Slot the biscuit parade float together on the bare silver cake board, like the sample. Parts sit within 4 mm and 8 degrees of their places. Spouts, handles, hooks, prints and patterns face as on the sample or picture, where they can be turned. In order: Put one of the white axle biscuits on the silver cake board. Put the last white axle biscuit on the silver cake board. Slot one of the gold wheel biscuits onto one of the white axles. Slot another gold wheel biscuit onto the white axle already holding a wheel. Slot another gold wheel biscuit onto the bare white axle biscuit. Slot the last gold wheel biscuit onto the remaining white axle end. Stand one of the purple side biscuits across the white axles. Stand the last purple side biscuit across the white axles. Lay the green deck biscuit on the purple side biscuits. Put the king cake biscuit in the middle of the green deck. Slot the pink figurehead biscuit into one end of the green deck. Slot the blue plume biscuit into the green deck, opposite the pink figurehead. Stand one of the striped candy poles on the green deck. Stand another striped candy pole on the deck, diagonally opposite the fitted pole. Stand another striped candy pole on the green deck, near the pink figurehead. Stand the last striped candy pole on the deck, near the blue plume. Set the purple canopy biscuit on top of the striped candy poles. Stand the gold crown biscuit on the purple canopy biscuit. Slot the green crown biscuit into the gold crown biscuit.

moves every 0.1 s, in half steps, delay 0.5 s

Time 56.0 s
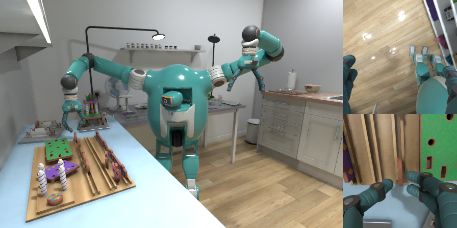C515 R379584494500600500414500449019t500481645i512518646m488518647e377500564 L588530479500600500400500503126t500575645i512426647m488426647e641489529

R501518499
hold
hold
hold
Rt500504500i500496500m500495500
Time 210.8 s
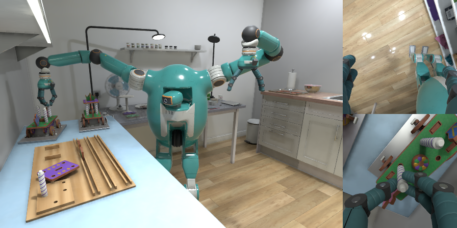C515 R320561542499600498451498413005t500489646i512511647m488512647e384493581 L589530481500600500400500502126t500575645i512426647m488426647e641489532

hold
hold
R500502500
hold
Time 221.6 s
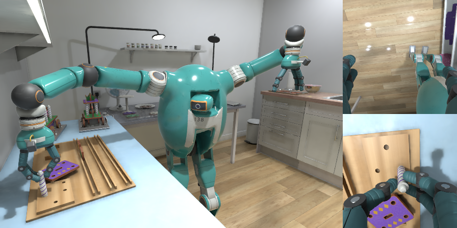C515 R407583382500600500412500452007t500489645i512513646m488514647e417515455 L636530479500600500405500468126t500575645i512426647m488426647e667489545

R571478538t500503499m500496499
R556486530
R538492521
R519496511i500497499
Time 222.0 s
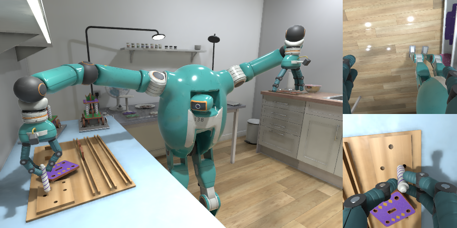C515 R410577384500600500412500452007t500489645i512513646m488514647e416512458 L636530478500600500405500468126t500575645i512426647m488426647e667489545

hold
R500500500
hold
B499500499
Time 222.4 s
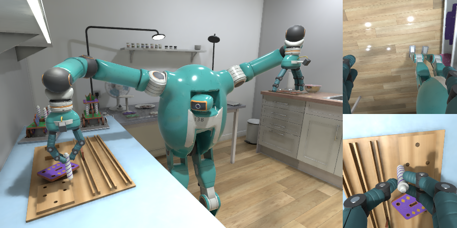C515 R424572392500600500412500452007t500489645i512512646m488513647e413506465 L636530479500600500405500468126t500575645i512426647m488426647e667489545

B490497491
B476493476
B462490462
B455488456
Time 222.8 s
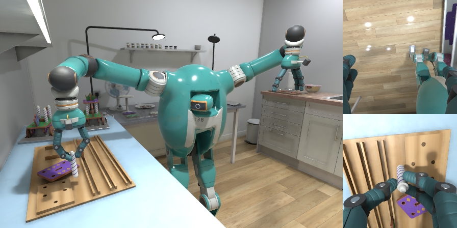C515 R427572393500600500412500452007t500489645i512512646m488513647e413505466 L636530479500600500405500468126t500575645i512426647m488426647e667489545

B457489458
B468492468
B484496483
B493496491
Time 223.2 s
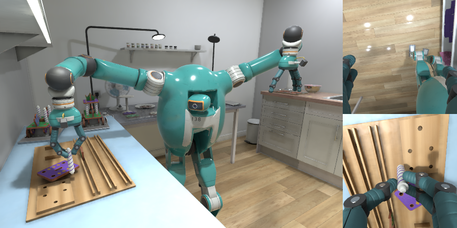C515 R417572403500600501410500456007t500489645i512512646m488513647e408506474 L630531478500600501404500473126t500575645i512426647m488426647e665489544

B489490485
B477482472
B467476461
B463474457
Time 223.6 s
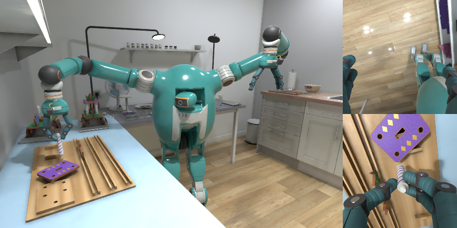C515 R393571435501600500406501467007t500489645i512512646m488513647e393505506 L613530485501600499401500484126t500575645i512426647m488426647e656489544

B464475459
B471479466
B482486478
B493495491
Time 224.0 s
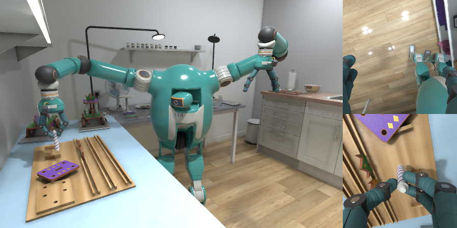C515 R381572447500600501404500473007t500489645i512512646m488513647e385506518 L604531483500600500401500490126t500575645i512426647m488426647e651489542

hold
hold
hold
hold
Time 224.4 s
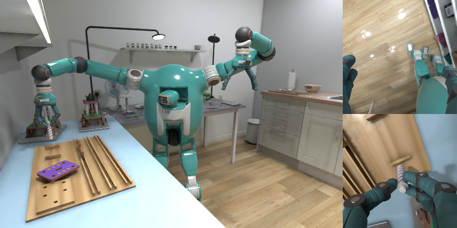C515 R356572480501600500401501485007t500489645i512512646m488513647e368505552 L582530490500600500400500502126t500575645i512426647m488426647e634489540

hold
hold
hold
R492490506500506500500
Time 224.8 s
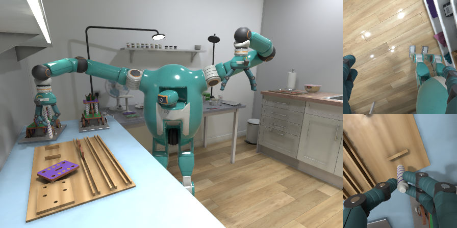C515 R357572479500600500401500485007t500489645i512512646m488513647e368506553 L583531488500600500400500502126t500575645i512426647m488426647e634489540

R481480518500514500500
R468468528500522500500
R459458535500528500500
R453452541501532501500
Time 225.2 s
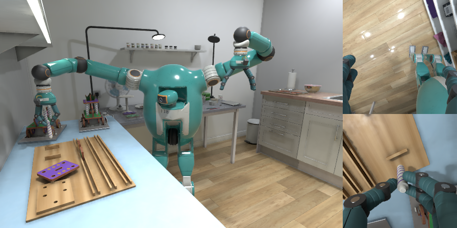C515 R356572480501600500401501485007t500489645i512512646m488513647e368506553 L582530489500600500400500502126t500575645i512426647m488426647e634489540

R452452543500534503500
R452450543500534503500
R452450543500534500500
R450450541500534500500
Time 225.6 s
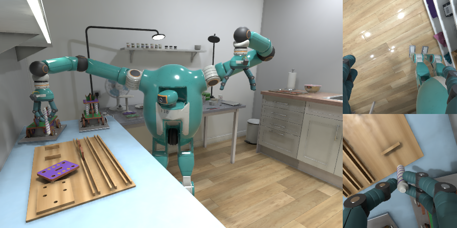C515 R351566484501600500400501497007t500489645i512512646m488513647e369504555 L582530489500600500400500502126t500575645i512426647m488426647e634489540

R452452543501534501500
R452456543501534501500
R452462543501534501500
R450478544501534501500
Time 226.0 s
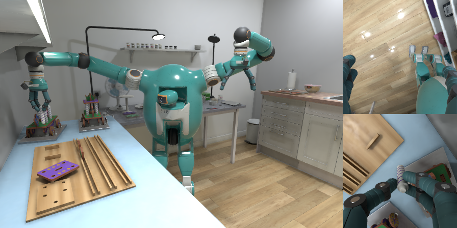C515 R341555493499600500403499523007t500489645i512512646m488513647e370500561 L582530489500600500400500502126t500575645i512426647m488426647e634489540

R449500543501534501500
R450528541500534503500
R453550541500534503500
R459560538500530500500
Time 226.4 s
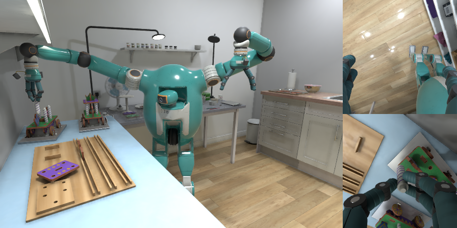C515 R330545503499600501412499547007t500489645i512512646m488513647e370498564 L582530489500600500400500502126t500575645i512426647m488426647e634489540

R467560529500524500500
R479552516
R492538506500504503500
R500520500
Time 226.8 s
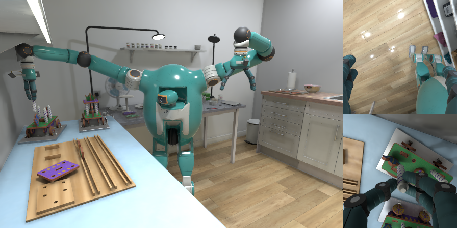C515 R319548512499600501427498569007t500489645i512512646m488513647e371498565 L582530489500600500400500502126t500575645i512426647m488426647e634489540

R501506501500500500500
R500500500
hold
hold
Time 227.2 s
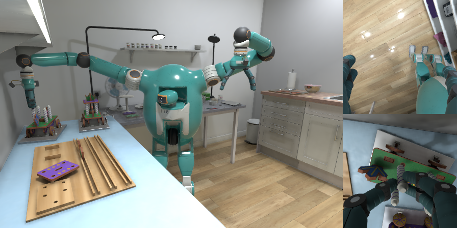C515 R313560518499600502438498578007t500489645i512512646m488513647e370499565 L582530489500600500400500502126t500575645i512426647m488426647e634489540

R500508503503502497500
R497514506506502497500
R497512506
hold
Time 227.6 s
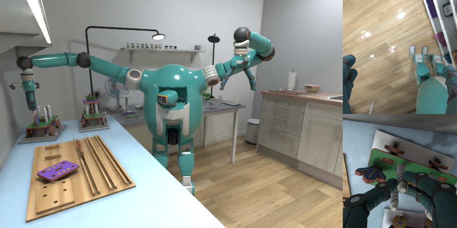C515 R313561518499600502438498579007t500489645i512512646m488513647e370499565 L582530489500600500400500502126t500575645i512426647m488426647e634489540

hold
hold
R500506500
R499512501500500497500
